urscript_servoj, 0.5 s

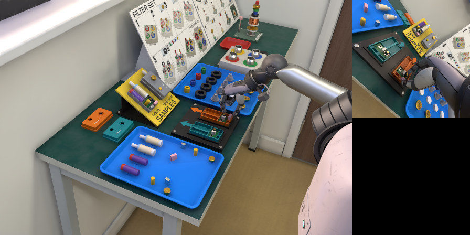R joints 127 135 63 115 -107 -64 -10, 300 -485 52, 0 0 -100, 99 -14 0, 11, tips 12 23 105, 13 56 105, 6 36 62, -8 34 55. Torso joints 729. Base. Camera 259 443 697, 17 -78 -60, -96 -26 6
servoj([2.2125, 2.3585, 1.1048, 2.0000, -1.8617, -1.1254, -0.1695])
rq_move(220)
set_thumb([0.012, 0.023, 0.105])
set_index([0.013, 0.056, 0.105])
set_middle([0.006, 0.036, 0.062])
set_ring([-0.008, 0.034, 0.055])
set_torso([0.729])
set_base([0.000, 0.000, 0.0000])

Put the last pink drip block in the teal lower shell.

servoj([2.2996, 2.1268, 0.8760, 2.0724, -1.6918, -1.0912, -0.3619])
rq_move(215)
set_thumb([0.012, 0.021, 0.105])
set_index([0.013, 0.057, 0.105])
set_base([0.000, 0.000, -0.0002])
